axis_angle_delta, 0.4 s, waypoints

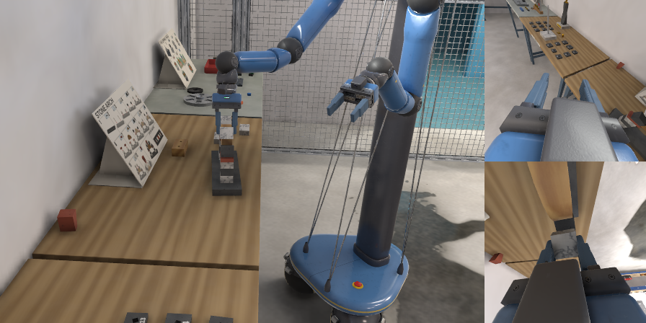R 687 31 209, 14 31 -94, -91 41 0, 43. L 511 390 367, 86 35 -37, 38 -93 0, 62. Base. Camera 1339 1346 796, -43 -79 -43, -88 46 3

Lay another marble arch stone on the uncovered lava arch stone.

right position: -0.2 -0.1 -0.7; rotation: 0.05 0.40 0.91 0.5; gripper: 3.5
left position: 0.0 0.0 0.0
base: 0.0 0.0 0.0
